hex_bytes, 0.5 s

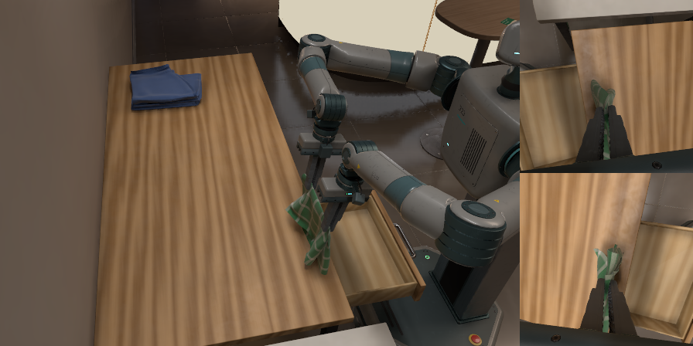R 157 985 1001, -15 98 -16, 96 18 20, 8. L 192 986 839, -20 98 -2, -96 -19 -21, 8. Base. Camera 1972, 0 68 73, 100 0 0

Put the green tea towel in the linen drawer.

7F88267E080A8007FFF427F67DB7E37F7812803F684B0800801
